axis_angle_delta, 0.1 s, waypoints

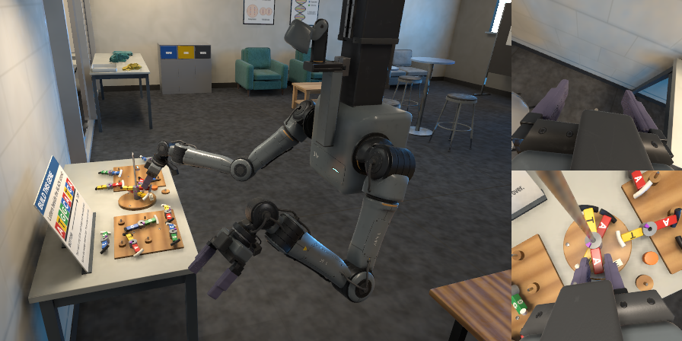R 651 -600 84, 48 -16 -86, -31 -95 0, 27. L 573 313 251, 73 18 -65, 24 -97 0, 94. Base. Camera 715 1028 854, -31 -86 -40, -94 33 4

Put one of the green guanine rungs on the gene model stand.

right position: -5.8 -2.8 2.7; rotation: 0.19 0.47 -0.86 8.0; gripper: 3.2
left position: 0.0 0.0 0.0; rotation: -0.50 0.85 0.17 0.6
base: 0.0 0.0 0.0
